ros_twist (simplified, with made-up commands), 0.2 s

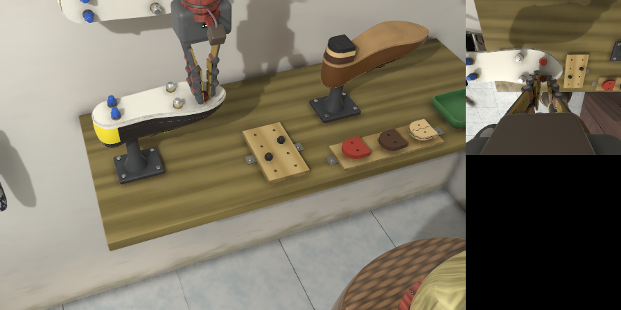R 620 97 194, 1 0 -100, -8 -100 0, 14. Camera -60 391 787, 61 -32 -72, -45 -89 1

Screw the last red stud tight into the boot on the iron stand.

twist: {linear: {x: 0.000, y: -0.001, z: 0.000}, angular: {x: 0.03, y: -0.01, z: -1.42}}
gripper: {position: 0.011}
